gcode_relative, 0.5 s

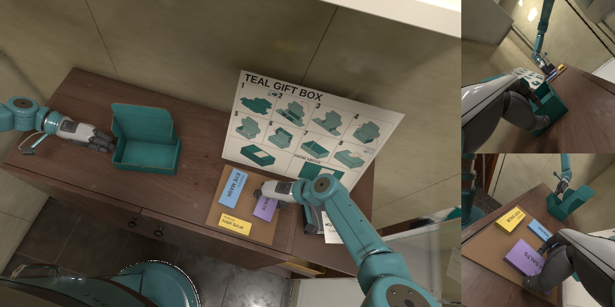R 467 -310 23, 0 0 -100, 15 99 0, 33, tips 15 13 124, 15 79 125, 7 44 66. L 466 188 55, 8 -51 -85, -12 85 -52, 13, tips 15 -27 125, 15 -66 125, 7 -43 74. Base. Camera 211 -199 797, 43 5 -90, 28 -96 8

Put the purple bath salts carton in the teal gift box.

T1 G91 G1 X0.5 Y7.1 Z50.0 A0.0 B-0.1 C-1.0 S17.9
T1 M100 (middle) 0.0 1.0 -2.0
T2 G91 G1 X0.0 Y0.0 Z0.0 A0.0 B0.0 C0.0 S0.0
T2 M100 (index) 0.9 0.4 -0.6
